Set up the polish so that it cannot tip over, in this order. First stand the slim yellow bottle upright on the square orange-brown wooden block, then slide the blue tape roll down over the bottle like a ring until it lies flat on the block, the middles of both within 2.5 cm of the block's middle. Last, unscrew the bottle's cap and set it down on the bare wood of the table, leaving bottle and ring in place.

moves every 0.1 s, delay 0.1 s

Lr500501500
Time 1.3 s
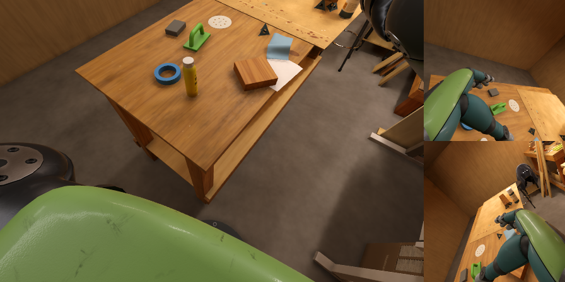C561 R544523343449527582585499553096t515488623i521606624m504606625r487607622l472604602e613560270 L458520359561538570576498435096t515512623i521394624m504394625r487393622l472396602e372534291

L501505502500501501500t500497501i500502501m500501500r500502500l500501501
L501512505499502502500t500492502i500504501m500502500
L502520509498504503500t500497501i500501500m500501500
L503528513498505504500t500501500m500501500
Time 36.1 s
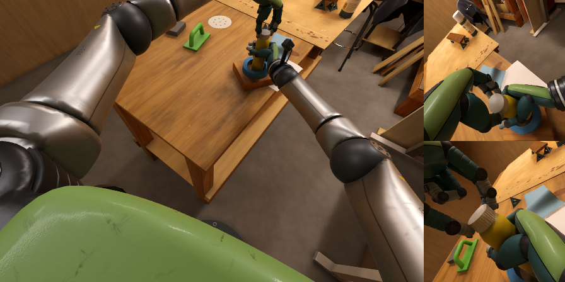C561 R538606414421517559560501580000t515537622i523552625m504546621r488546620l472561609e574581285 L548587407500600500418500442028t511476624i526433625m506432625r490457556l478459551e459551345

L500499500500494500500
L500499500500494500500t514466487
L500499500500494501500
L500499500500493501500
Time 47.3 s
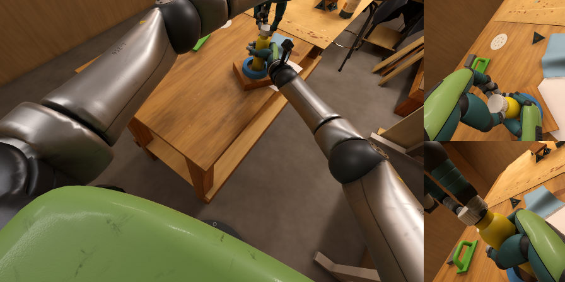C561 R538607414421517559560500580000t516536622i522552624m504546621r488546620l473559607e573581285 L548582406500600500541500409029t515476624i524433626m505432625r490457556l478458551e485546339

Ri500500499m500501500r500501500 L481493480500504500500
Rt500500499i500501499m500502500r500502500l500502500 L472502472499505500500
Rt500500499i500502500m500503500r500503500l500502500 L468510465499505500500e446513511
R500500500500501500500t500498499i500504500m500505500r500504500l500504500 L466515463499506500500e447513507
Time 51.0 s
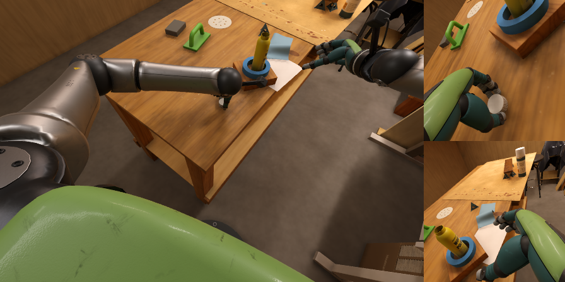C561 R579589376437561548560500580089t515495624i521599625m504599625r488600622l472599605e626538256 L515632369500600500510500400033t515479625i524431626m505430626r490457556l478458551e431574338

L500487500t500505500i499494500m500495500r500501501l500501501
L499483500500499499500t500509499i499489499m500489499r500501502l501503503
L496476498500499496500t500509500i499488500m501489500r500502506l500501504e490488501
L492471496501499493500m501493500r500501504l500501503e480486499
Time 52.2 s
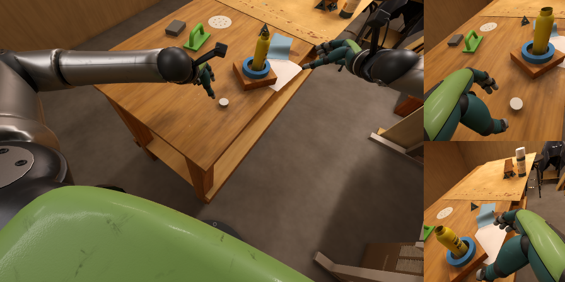C561 R579589376437561548560500580089t515495624i521599625m504599625r488600622l472599605e626538256 L502605362543590505511500401056t515489625i523418626m506418625r490461565l479461560e398562324

L490490494501500491500
L493493496501500494500
L496497498500500497500
hold
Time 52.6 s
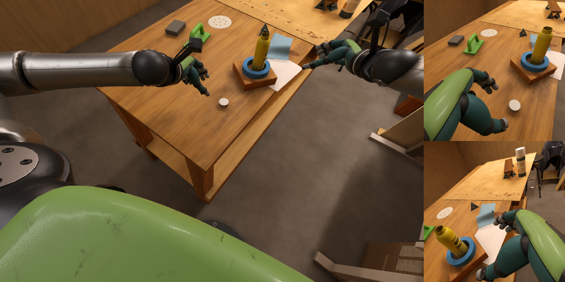C561 R579589376437561548560500580089t515495624i521599625m504599625r488600622l472599605e626538256 L498600359555583507511500401056t515489625i523418626m506418625r490460566l479461560e388558317

hold
hold
hold
hold
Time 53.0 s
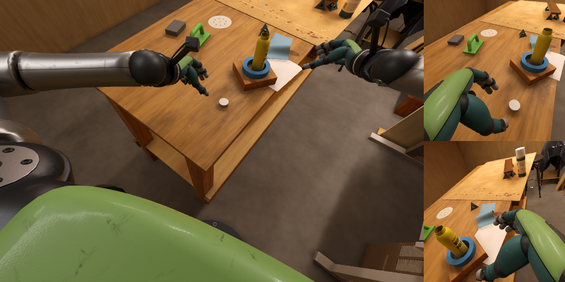C561 R579589376437561548560500580089t515495624i521599625m504599625r488600622l472599605e626538256 L497600359557582506511500401056t515489625i523418626m506418625r490460566l479461560e388557316

hold
hold
hold
hold
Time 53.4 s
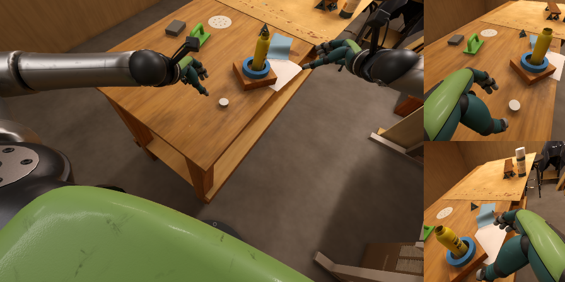C561 R579589376437561548560500580089t515495624i521599625m504599625r488600622l472599605e626538256 L497600359556582506511500401056t515489625i523418626m506418625r490460566l479461560e388557316

done
